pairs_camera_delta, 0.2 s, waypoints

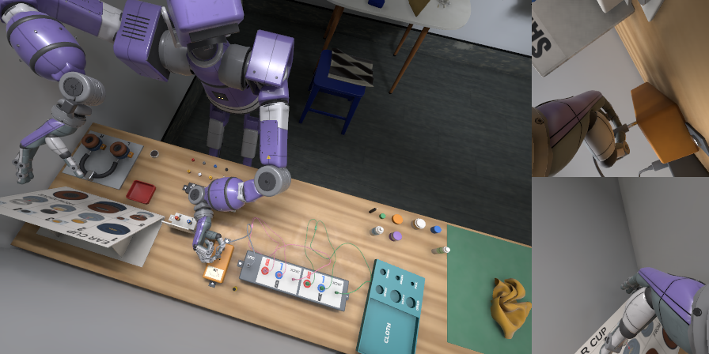R -516 -2 596, 4 96 29, -97 10 -22, 96, tips 15 -12 123, 21 106 124, 4 106 125, -13 107 122. L -153 266 821, 76 63 -19, 63 -64 44, 2, tips 19 -34 106, 19 -57 108, 6 -45 63, -10 -43 55. Base. Camera 961, 5 -38 -92

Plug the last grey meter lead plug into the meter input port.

R: position x=+0 y=+1 z=-1 rotation rx=+0.2 ry=+0.0 rz=+0.0 | L: position x=+0 y=-1 z=-3 rotation rx=+1.5 ry=-0.3 rz=+0.2 grip=-2 thumb thumb_x=+3 thumb_y=-9 thumb_z=-4 index index_x=+2 index_y=+11 index_z=-7 middle middle_x=+0 middle_y=+0 middle_z=+0 ring ring_x=+0 ring_y=+0 ring_z=+0 | base forward=+0 left=+0 turn_left=+0.0
